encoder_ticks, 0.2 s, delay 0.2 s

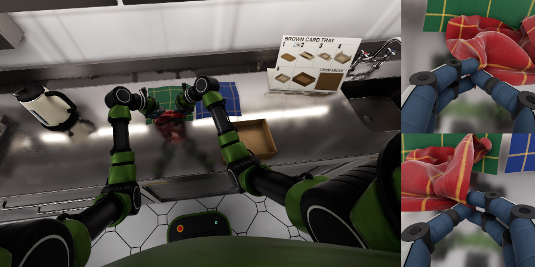R joints -13 21 88 43 -86 98, 623 -5 157, 26 13 -96, 10 -99 -10, 0, tips 0 -3 144, 12 7 145, -12 4 147. L joints 0 17 94 45 -91 96, 624 129 157, 28 -9 -96, 4 -99 10, 0, tips 0 11 143, 12 2 145, -12 1 145. Torso joints 785. Base. Camera 100 -9 873, 48 -7 -88, -15 -99 0
1895,2282,3053,2540,1067,3168,0,0,-3,144,12,7,145,-12,4,147,2044,2236,3122,2557,1014,3142,0,0,11,143,12,2,145,-12,1,145,785,0,0,2048

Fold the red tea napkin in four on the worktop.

1870,2195,3088,2523,1076,3185,0,0,24,127,12,-13,135,-12,-20,133,2038,2144,3154,2541,1017,3138,0,0,-11,131,12,22,133,-12,19,134,785,0,0,2048
